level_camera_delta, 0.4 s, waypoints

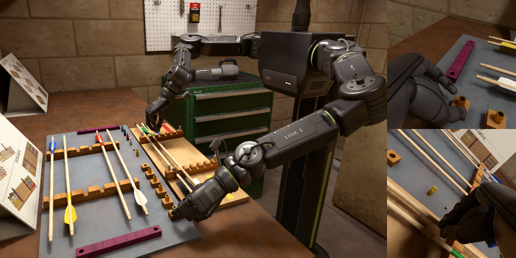R -129 363 928, 0 100 0, -90 1 -43, 0, tips 12 35 105, 20 41 105, 6 43 106, -8 34 55, -18 33 49. L -30 404 533, -67 68 31, 42 -1 91, 11, tips 12 -23 105, 13 -56 106, 6 -36 63, -8 -34 55, -17 -33 50. Base. Camera 445, 0 36 93, 100 -1 0

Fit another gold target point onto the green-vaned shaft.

R500500500t501504499i500500500m500498499r500500500l500500500 L493506503500500500499t500500500i500500500r500500500l500500500
